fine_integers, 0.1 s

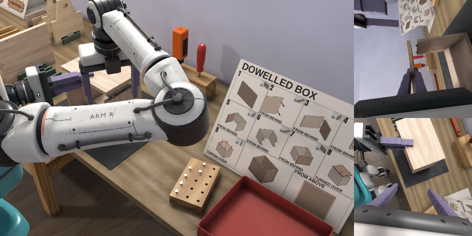R 371 -197 229, 12 16 -98, 79 -61 0, 104. L 449 -39 185, 86 -52 0, 0 0 -100, 12. Base. Camera -192 -743 812, 65 40 -65, 54 -84 1
37120,-19696,22888,-27243,-13442,-2702,10399,44852,-3939,18533,-9033,15978,-15986,1172,0,0,0

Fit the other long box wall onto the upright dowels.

37093,-19689,22867,-27246,-13444,-2707,10399,44835,-3874,18070,-9018,16021,-15990,0,-10,0,0
